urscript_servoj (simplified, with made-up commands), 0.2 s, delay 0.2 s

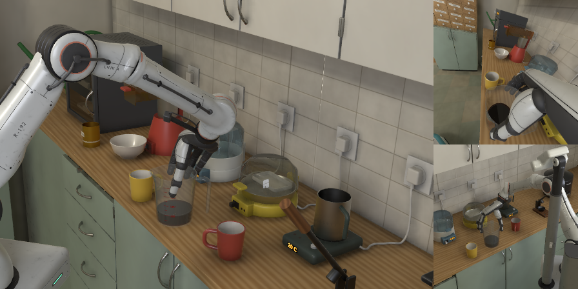R joints -46 32 90 27 74 -98, 335 525 127, -33 -9 -94, -26 96 0, 111, tips 21 0 178, 30 132 178, 5 132 178, -18 127 173, -39 129 154. Torso joints 580. Camera 732 -897 797, -18 92 -36, 98 20 3
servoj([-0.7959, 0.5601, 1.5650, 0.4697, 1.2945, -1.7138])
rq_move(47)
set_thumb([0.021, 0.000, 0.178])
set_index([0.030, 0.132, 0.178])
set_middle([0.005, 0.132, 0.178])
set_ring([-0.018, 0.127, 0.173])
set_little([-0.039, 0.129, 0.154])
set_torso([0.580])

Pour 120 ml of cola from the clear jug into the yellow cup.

servoj([-0.7928, 0.5064, 1.6555, 0.5600, 1.1570, -1.6202])
rq_move(75)
set_thumb([0.021, 0.025, 0.181])
set_index([0.029, 0.111, 0.179])
set_middle([0.006, 0.121, 0.178])
set_little([-0.039, 0.130, 0.154])
